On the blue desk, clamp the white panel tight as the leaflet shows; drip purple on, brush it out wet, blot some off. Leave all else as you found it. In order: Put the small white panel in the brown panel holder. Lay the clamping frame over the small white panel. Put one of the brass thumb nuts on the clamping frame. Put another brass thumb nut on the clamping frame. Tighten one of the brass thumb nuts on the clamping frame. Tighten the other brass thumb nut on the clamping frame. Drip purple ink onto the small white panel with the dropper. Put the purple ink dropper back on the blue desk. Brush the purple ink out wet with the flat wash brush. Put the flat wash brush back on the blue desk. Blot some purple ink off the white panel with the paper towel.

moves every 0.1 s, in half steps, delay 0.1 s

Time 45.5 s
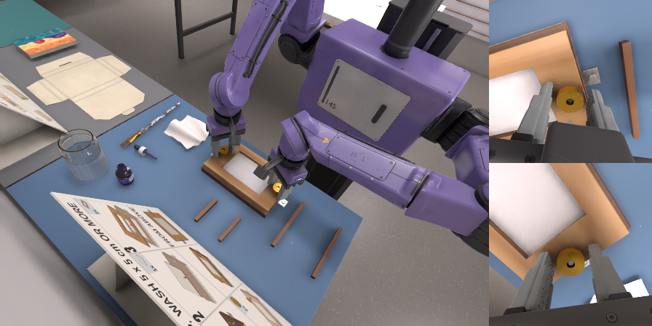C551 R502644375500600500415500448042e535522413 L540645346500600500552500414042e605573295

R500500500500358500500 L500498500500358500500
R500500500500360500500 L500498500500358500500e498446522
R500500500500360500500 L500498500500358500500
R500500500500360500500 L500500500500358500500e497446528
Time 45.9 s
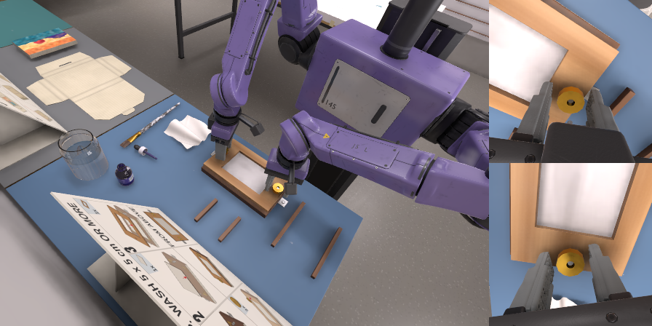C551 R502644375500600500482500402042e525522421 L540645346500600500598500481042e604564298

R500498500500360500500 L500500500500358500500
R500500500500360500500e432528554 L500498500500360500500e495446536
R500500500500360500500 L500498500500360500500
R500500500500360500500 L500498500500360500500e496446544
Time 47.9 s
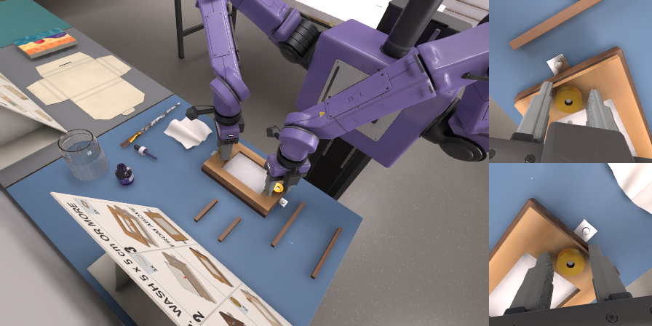C551 R502644375500600500475500597042e487553450 L540645346500600500403500474042e599530340

R500498500500500500460 L500498500500500500460
L498500500500500500490
R500498500500506500500 L498500500500504500490
R500498500500528500500e500498500 L498500500500528500490
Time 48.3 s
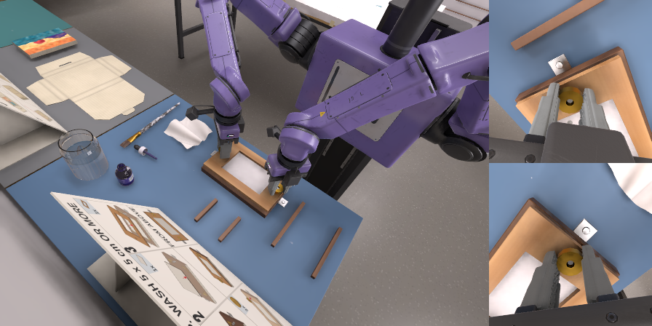C551 R502644375500600500474500597028e487553450 L541645346500600500403500475027e599530340

R500498500500558498500 L498500500500558500500
R500498500500594498500 L498500500500594500500e505516444
R500498500500620500500 L498500500500620500500
R500498500500634500500 L498500500502636500500
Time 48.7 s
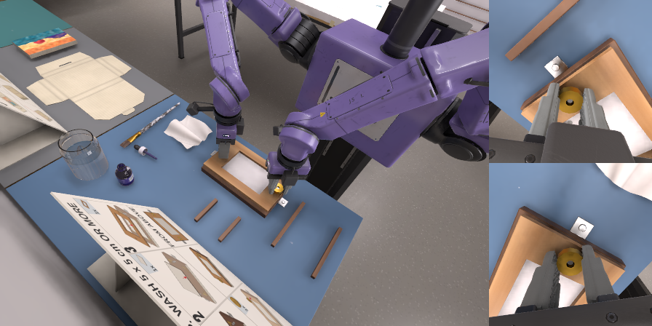C551 R502644375500600500502500600028e488552449 L541645346500600500400500501027e600531336

R500498500500640500500e534446472 L498500500502642500500e507536420
R500498500500642500500 L498500500500644500500
R500498500500642500500 L498500500500644500500e507548420
R500498500502642500500 L498498500500644500500
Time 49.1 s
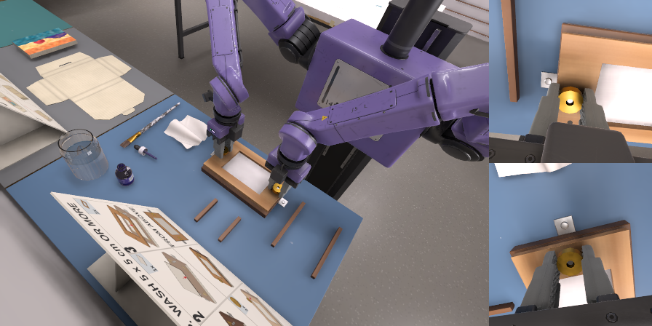C551 R502644375500600500573500568028e494543445 L541645346500600500431500573027e601536323

R502498500502642500500e551448459 L498498500500642498500e508558428
R502498500500642500500 L498498500500642498500
R502498500500640500500 L498498500500642500500
R502498500500640500500 L498498500500642500500e506560446
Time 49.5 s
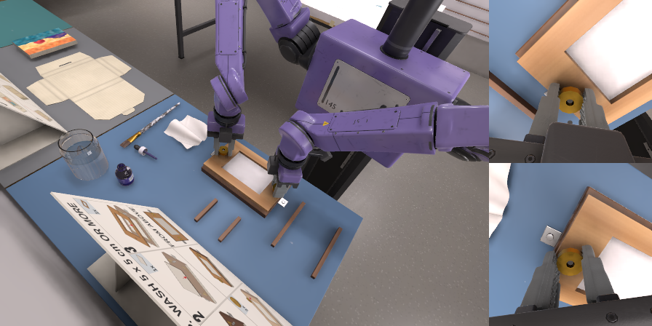C551 R502644375500600500600500491028e502533438 L541645346500600500508500600027e602545311

R502498500500642500500 L498498500502642500500
R502498500500642500500 L498498500502642500500
R502498500500642500500e562470451 L498498500502642500500e506560460
R502498500500640500500 L498498500502642500500
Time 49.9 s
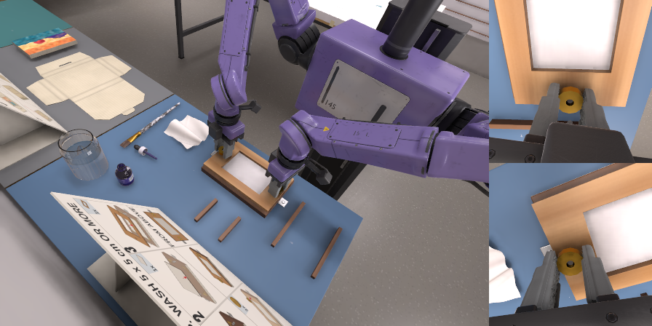C551 R502645375500600500561500421028e514526429 L541645346500600499579500561027e603554303

R502498500500642500500 L498498500502642500500e504564466
R502498500500642500500 L498498500500642500500
R502498500500642500500 L498498500500642500500e503564474
R502498500500640500500 L498498500500642500500
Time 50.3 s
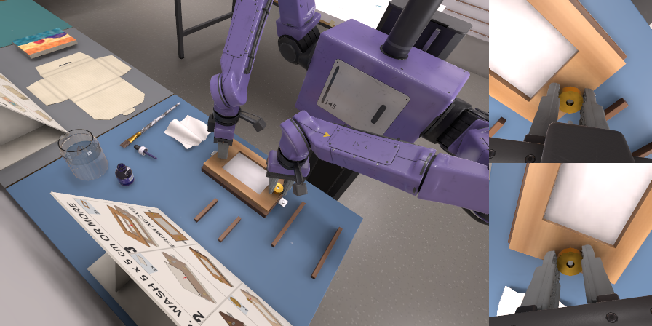C551 R502645375500600500482500402028e524522421 L541645346500600500598500482027e604564298

R502498500500640500500 L498498500500642500500
R502498500502640500500 L498498500500642500500e503558484
R502498500502640500500 L498498500500642500500
R502498500502640500500e553506459 L498498500500642500500
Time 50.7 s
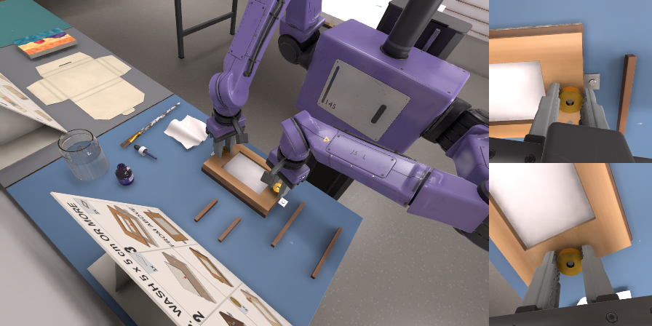C551 R502645375500600499415500447028e534522413 L541645346500600500553500415027e605574294

R502498500500638500500 L498498500502640500500
R502498500500624500500 L498498500502624500500e501546496
R502498500500600500500 L498498500502602500500
R502498500500564500500 L498498500500564500500
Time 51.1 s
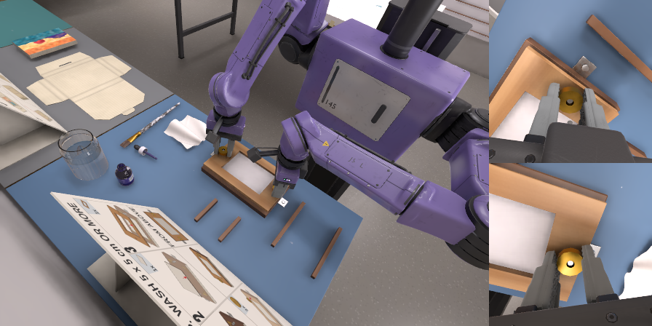C551 R502645375500600500403500525028e543523407 L541645346500600500476500403027e605582293

L498498500500532500500
hold
hold
hold
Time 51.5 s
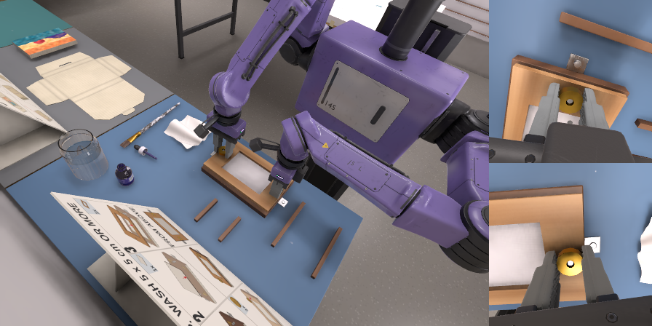C551 R502645375500600500414500551028e546525405 L541645346500600500449500414027e605585293

R502498500500498500514 L498498500500500500515
hold
R500498500
hold
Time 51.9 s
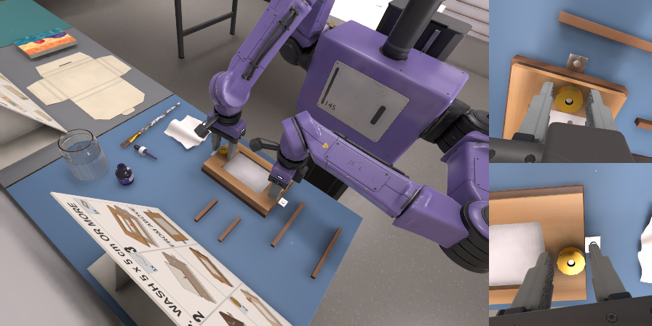C551 R502644375500600499414500551042e547524405 L540645346500600499449500414042e605585293

R500500500500484500500 L500500502500484500500
R500500500500458500500 L502500502500458500500e498492502
R500500500500424500500 L502500500500424500500
R500500500500392500500 L500498500502392500500
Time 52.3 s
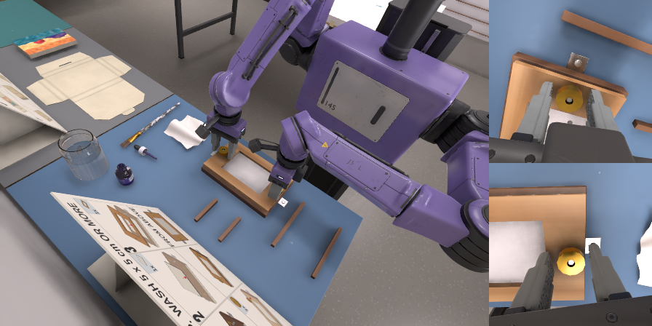C551 R502644375500600500410500544042e546524406 L540645346500600499457500410042e605584293

R500500500500372500500 L500500500500372500500e501452504
R500498500500362500500 L500498500500362500500
R500498500500358500500 L500500500500360500500e498452510
R500498500500358500500 L500498500500358500500
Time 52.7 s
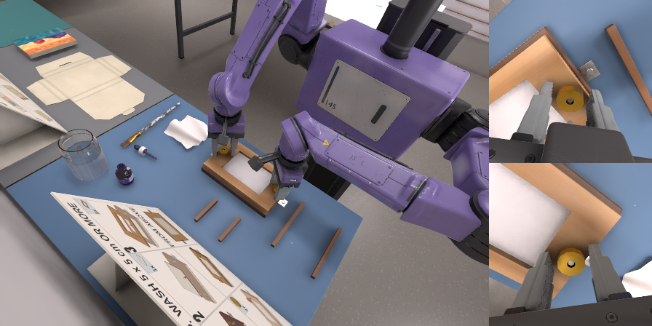C551 R502644375500600500403500477042e538522411 L541645346500600500523500403042e605577294

R500500500500358500500 L500500500500358500500e497450514
R500500500500360500500e440504545 L500498500500358500500
R500500500500360500500 L500500500500358500500
R500500500500360500500 L500498500500358500500e495448524
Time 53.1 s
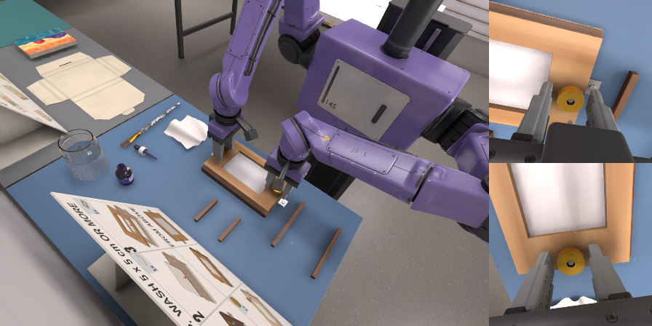C551 R502644375500600500452500412042e528522418 L540645346500600500587500452042e604568296

R500500500500358500500 L500498500500358500500
R500500500500360500500e435522551 L500498500500358500500
R500500500500360500500 L500500500500358500500
R500500500498360500500 L500500500500360500500e495444538
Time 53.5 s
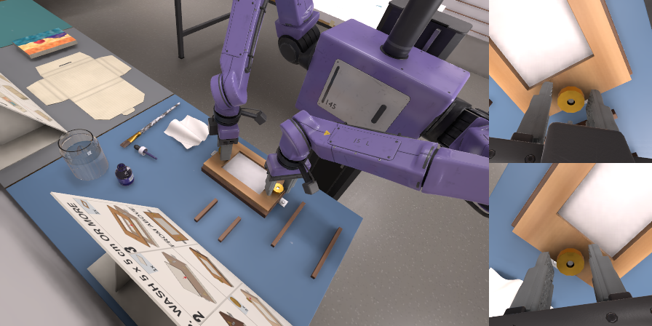C551 R502644375500600500542500409042e515525428 L540645346500600500591500542042e604556302

R500500500498360500500 L500500500500360500500
R500500500500358500500e435542553 L500498500500358500500e496446544
R500500500500360502500 L500498500500358500500
R500498500500360502500 L500498500500358500500
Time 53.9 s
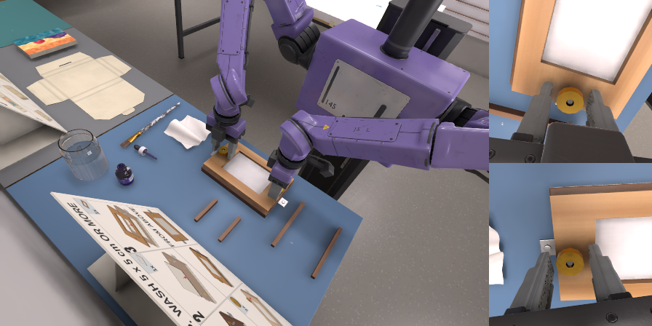C551 R502644375500600500596500470042e504532437 L540645346500600500530500595042e603546310

R500500500500360500500e445554544 L500500500502358500500e494448560
R500500500500358500500 L500500500502358500500
R498500500500358500500 L500500500502360500500e494458562
R498500500500358500500 L500498498500360500500
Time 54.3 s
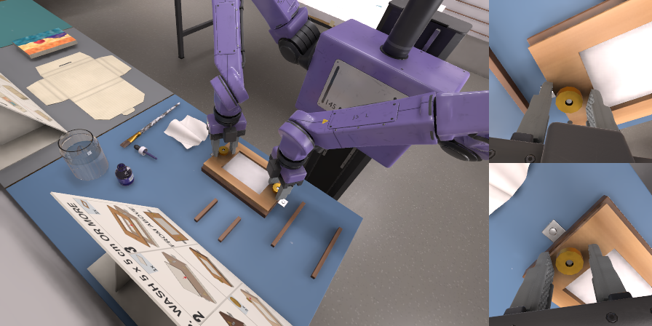C551 R502644375500600500591500541042e497539442 L540645346500600500459500591042e602540318

R500500500500360500500e461556531 L500498498500360500500e493464570
R502500500500360500500 L500498498500358500500
R502500500498370500500 L500500500500368500500
R500500500498386500500 L500500500500386500500
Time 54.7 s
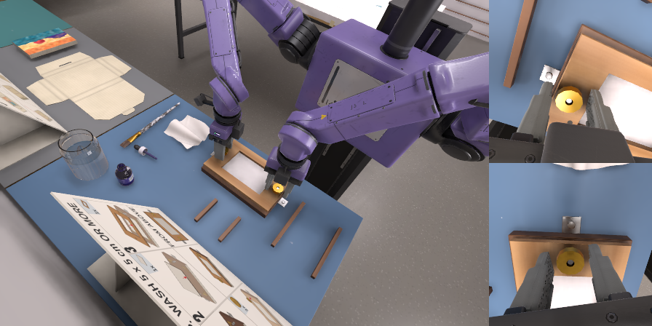C551 R502644375500600500531500595042e490548447 L541645346500600500405500531042e600533330

R500500500500418500500 L500500500500418500500e496490542
R500498500500454502500 L500500500500454500500
hold
R500500498
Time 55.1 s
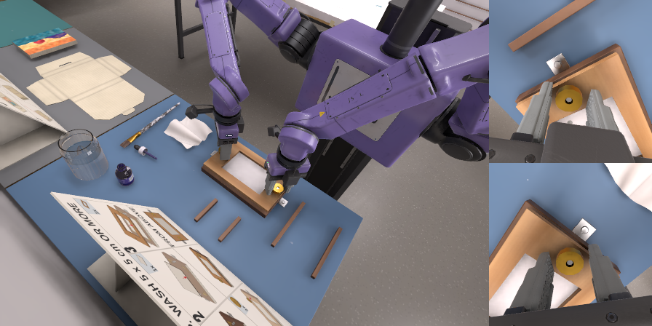C551 R502644375500600500477500597042e487553450 L540645346500600500403500476042e599530339

R500500500500500500460 L500500500500500500460
R500500500500500500460 L502500500500502500460
R500500500500500500463 L500500500500502500463
hold
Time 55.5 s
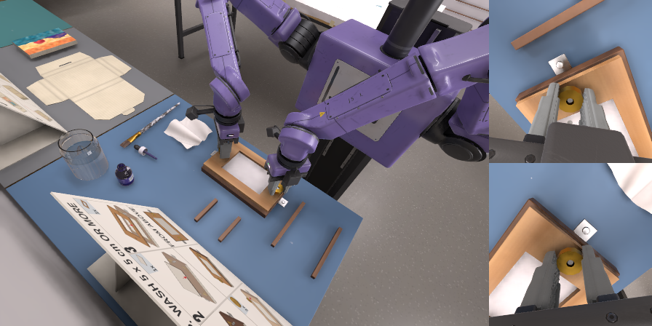C551 R502644375500600500475500597028e487554450 L541645346500600500403500474027e599530339

R500500500500516500500 L498498500500516502500
R500500500500542500500e503492496 L498498500500542502500
R500500500500576500500 L498498500500576500500
R500500500500608500500 L498498500500608500500
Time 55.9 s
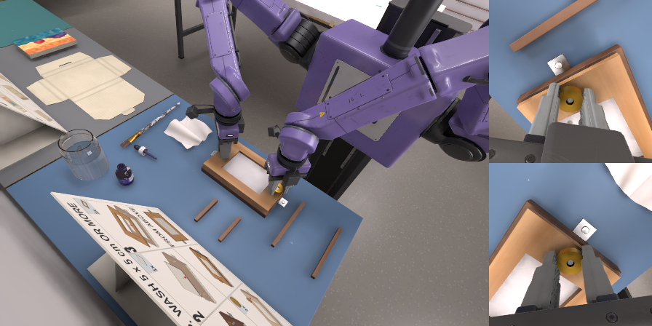C551 R502644375500600500483500598028e488553449 L541645346500600500401500483027e599531338

R500500500500628500500e524456480 L498498500502628500500e509528424
R500500500500638500500 L498498500502640500500
R500500500500640500500 L498498500502642500500e510542414
R500500500500642500500 L498498500502642500500
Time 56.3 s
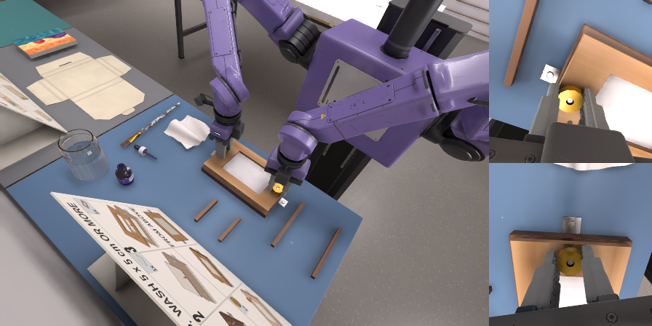C551 R502644375500600500549500587028e491546447 L541645346500600500412500548027e600534327

R502500500500642500500e543446466 L498498500502642500500e509550422
R502500500500642500500 L498498500502642500500
R502500500500642500500 L498498500500642500500e507558432
R502500500500642500500 L498498500500642500500
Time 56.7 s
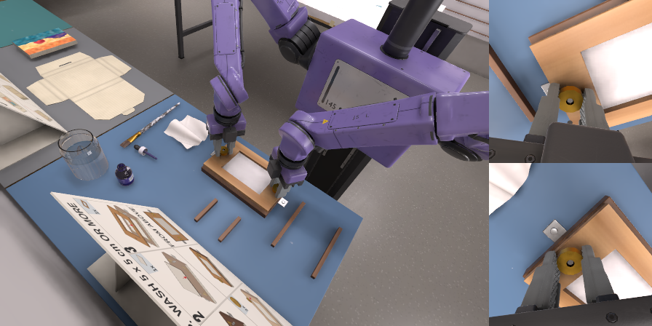C551 R502644375500600500597500523028e498537441 L541645346500600500477500597027e602542315

R502500500500642500500 L498498500500644500500
R502500500500642500500e562458451 L498498500502644500500e506562450
R502498500500640498500 L498498500502642500500
R500498500500640498500 L498498502502642500500e506564456
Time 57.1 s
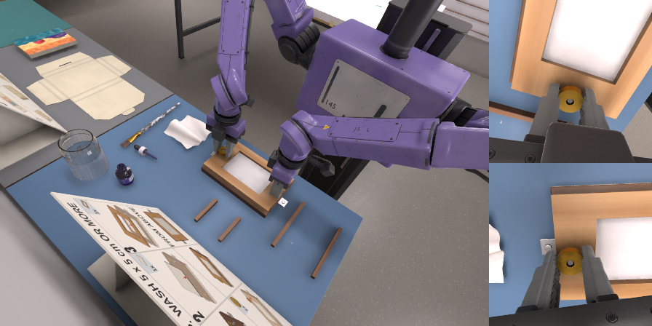C551 R502644375500600500582500443027e509528433 L541645346500600499557500582027e603551306

R500498500500640500500 L498498502500642500500
R500498500500642500500 L498498502500642500500e503564466
R500498500500642500500 L498498502500642500500
R500498500502642500500 L498498502500642500500e503562474
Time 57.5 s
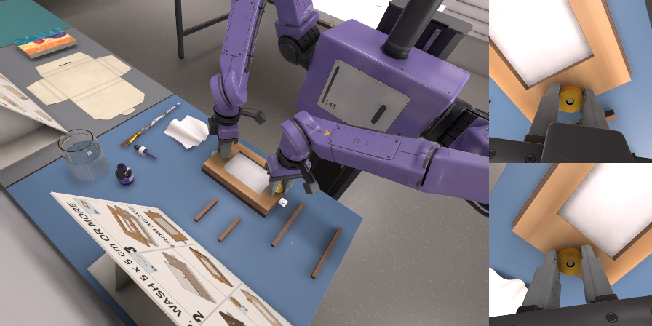C551 R502644375500600500513500401027e519524425 L541645346500600500599500514027e604561299

R500498500502640500500 L498498502500642500500
R500498500502640500500e559496456 L498498502500642500500e503558482
R500498500502640500500 L498498500500644500500
R502498500502642500500 L498498500500644498500e503556486
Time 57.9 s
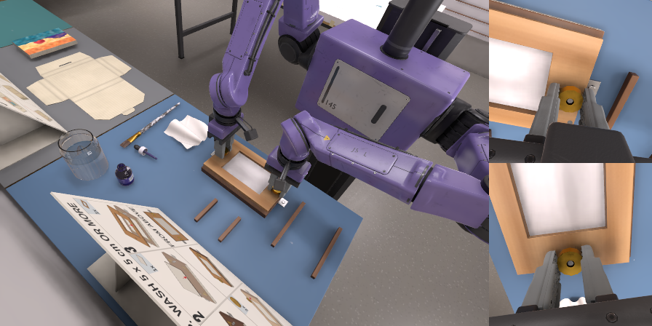C551 R502645375500600500436500424027e530522417 L541645346500600500577500436027e605571295

R502498500502642500500 L500498500500644498500
R502498500500642500500 L500498500500642500500e502556490
R502498500500630500500 L498498500500632500500
R502498500500612500500 L498498500502614500500e503546494
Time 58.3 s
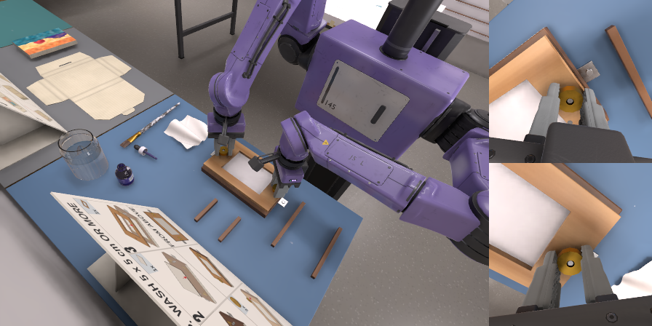C551 R502645375500600500400500497027e540522409 L541645346500600500504500400027e605580293

R502498500500582500500 L498498500500582500500
R502498500500546500500 L498498500500548500500
hold
hold
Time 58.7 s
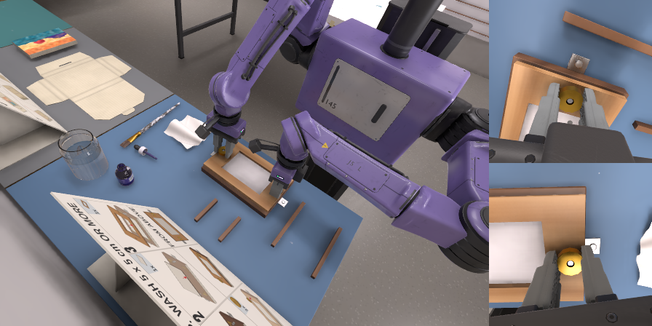C551 R502645375500600499413500549027e546524404 L541645346500600500451500413027e605586293

hold
hold
R502498500500498500515 L498498500502498500515
hold
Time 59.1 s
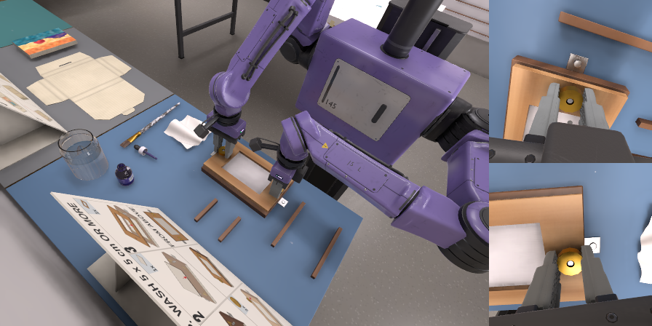C551 R502645375500600500414500551027e546524404 L541645346500600500449500414027e605586293

hold
L502498502500500500500
R500500500500484498500 L502498502500486500500
R500500500500458498500 L502500500500458500500e500490500
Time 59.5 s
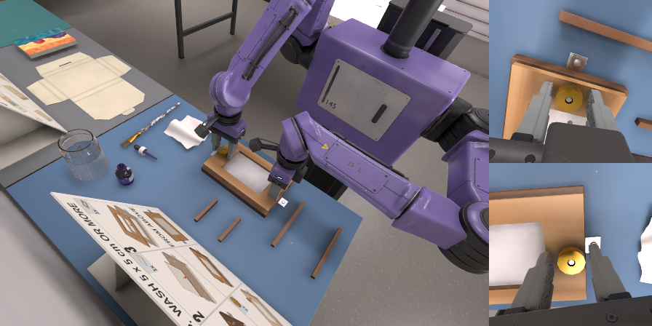C551 R502644375500600500414500551042e546524404 L540645346500600500449500414042e605586293

R500500500500424500500e469492525 L500500500500424500500
R500500500500392500500 L500500500500392500500
R500500500500372502500 L500500500500372500500
R500498500500362500500 L500498500500362500500e498446508
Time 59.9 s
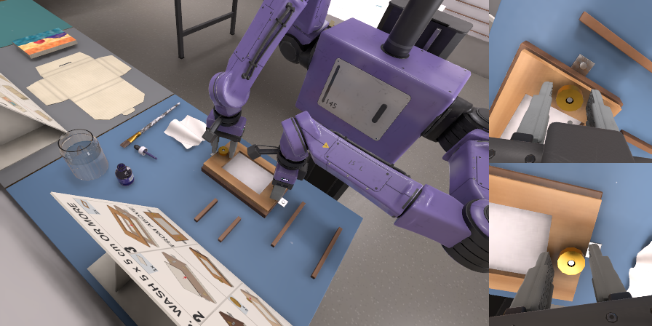C551 R502645375500600500401500517042e542523407 L540645346500600500483500401042e605583293

R500498500500360500500 L500498500500358500500
R500500500500358500500e440498545 L500500500500358500500e495448513
R500500500500358500500 L500498500500358500500
R500500500500358500500 L500500500500358500500e497448518
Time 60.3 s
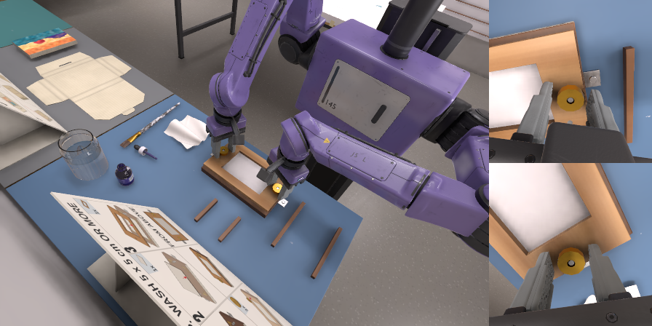C551 R502644375500600500420500439042e533522414 L540645346500600500560500420042e605573294

R500500500500360500500 L500498500500358500500
R500500500500360500500 L500500500500358500500e495448524
R500500500500360500500e435516551 L500498500500358500500
R500500500500360500500 L500500500500358498500
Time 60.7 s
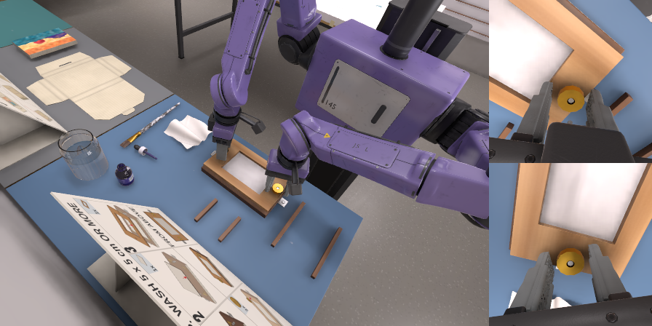C551 R502644375500600500492500400042e523523422 L540645346500600500600500491042e604564298

R500500500500360500500 L500498500500358500500e496444532
R500500500500360500500 L500498500500360500500
R500498500500358500500e432538554 L500498500500360500500
R500498500500358500500 L500500500500360500500
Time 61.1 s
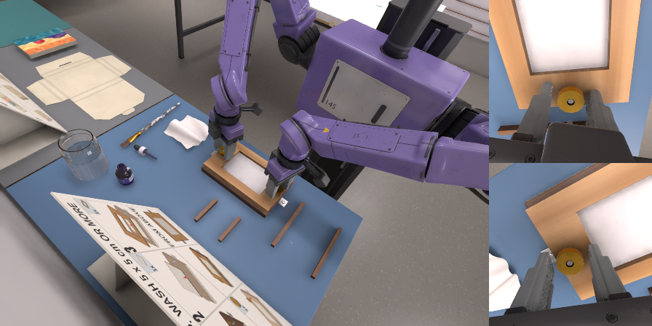C551 R502644375500600500568500427042e512527430 L540645346500600500573500568042e603554303

R500500500500358500500 L500500500500358500500e494446550
R498500502498360500500 L500500500500358500500
R500500500500360500500 L500498500502358500500e495450556
R500500500500360500500 L500498500500358500500
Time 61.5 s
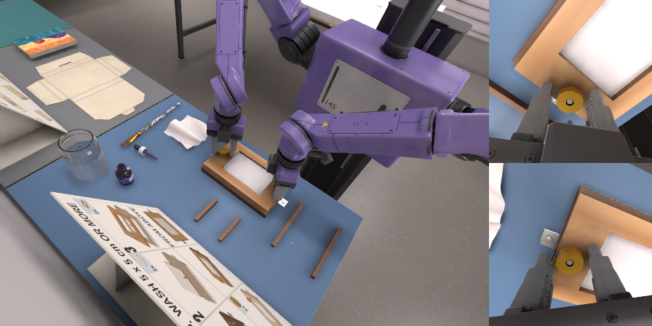C551 R502644375500600500600500501042e501535439 L540645346500600500499500600042e602545312

R500500500500360502500e454558536 L500498500500358500500e493454566
R500500500498360500500 L500500500500358500500
R500500500498358500500 L500500500500360500500
R500500500500358500500e468554526 L500500500500360500500e494466572
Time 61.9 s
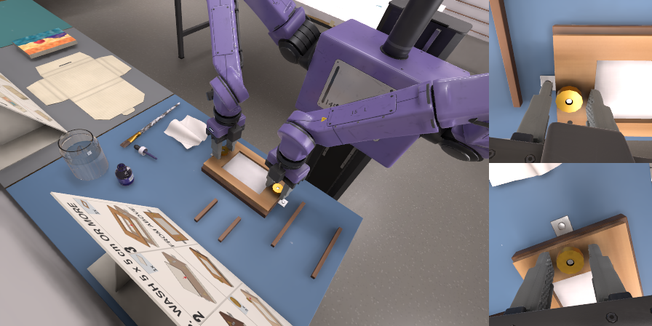C551 R502644375500600500567500575042e493544446 L540645346500600500425500566042e601536323

R500500500500368502500 L500498498500370500500
R500500500500388502500 L500500498500386500500
R500500500500418500500 L500500498500418500500
R500500500500454500500 L500500500500454502500
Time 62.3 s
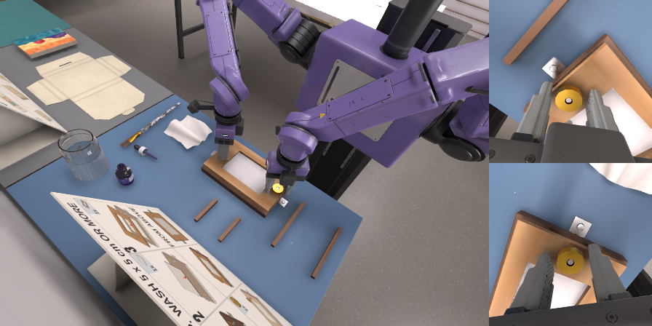C551 R502644375500600500488500599042e487553450 L540645346500600500401500488042e599531337

hold
L502500500500496500500
R502500500500500500460 L502500500500500500460
R500500500500500500460 L500500500500500500460
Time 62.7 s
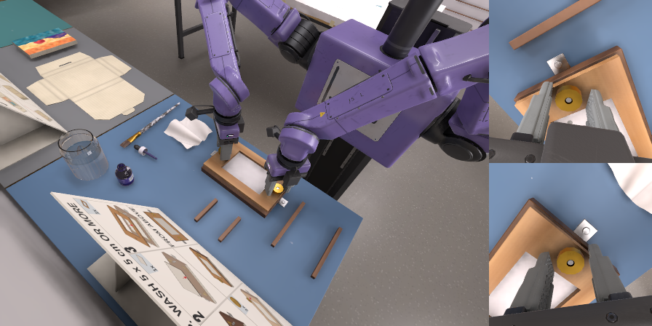C551 R502644375500600500475500597042e487554450 L540645346500600500403500475042e599530339

R500500500500500500467 L500500500500500500467
hold
R500500500500516500500 L498500500500516500500
R500500500500542500500e505492497 L498500500500542500500e502506470
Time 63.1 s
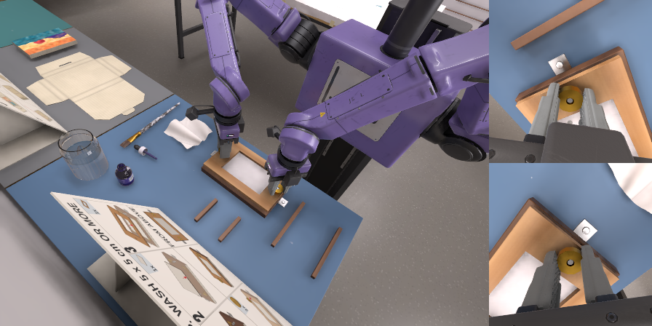C551 R502644375500600500475500597027e487554450 L541645346500600500403500475027e599530339

R500500500500576500500 L498500500500578500500
R500500500500608500500 L498500500500608500500
R500500500500628500500e524456480 L498500500500630500500e508528426
R500500500500638500500 L498500500500640500500
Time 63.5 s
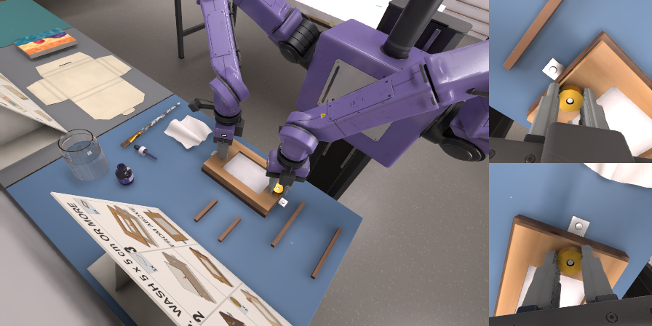C551 R502644375500600500520500598027e489551449 L541645346500600500402500520027e600532333

R500500500500642500500 L498498500500642500500
R500500500500642500500e539446469 L498498500502642500500e509546422
R500500500500642500500 L498498500502642500500
R500500500500642500500e546448464 L498498500500642500500e508556426
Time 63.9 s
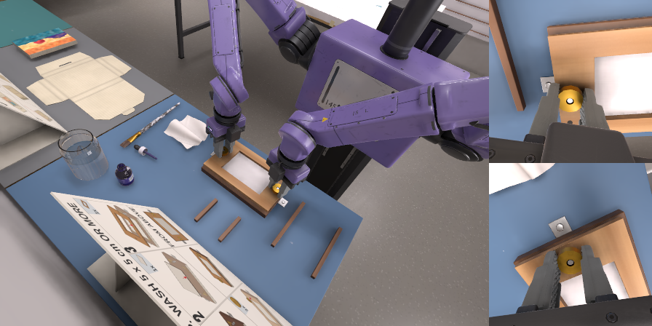C551 R502644375500600500586500552027e494542444 L541645346500600500448500586027e601538321

R502500500500642500500 L498498500500642500500
R502500500500642500500 L498498500500642500500e506560438
R502498500500642500500 L498498500500642500500
R502498500500642500500e560456453 L498498500500642500500e506562450
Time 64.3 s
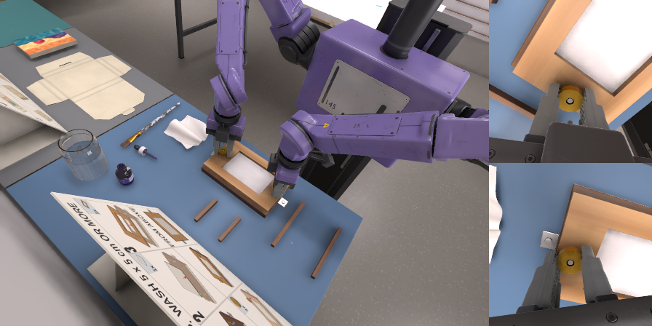C551 R502644375500600500596500471027e503533437 L541645346500600500529500596027e603547309

R502498500500640500500 L498498500500642500500
R502498500500640500500 L498498500500642500500e503562462
R502498500500640500500 L498498500500642500500
R502498500500642500500 L498498500500642500500e504562468
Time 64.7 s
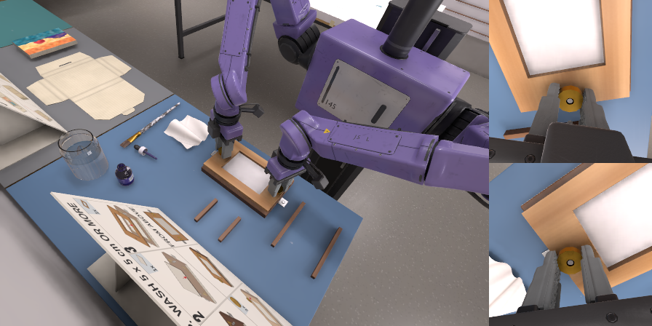C551 R502644375500600500543500410027e514526429 L541645346500600499590500543027e604557301

R502498500500642500500 L498498500500642500500
R502498500500642500500 L498498500500642498500e503562474
R502498500500642500500 L498498500500642500500
R502498500500642500500e555494456 L498498500500642500500e501558482
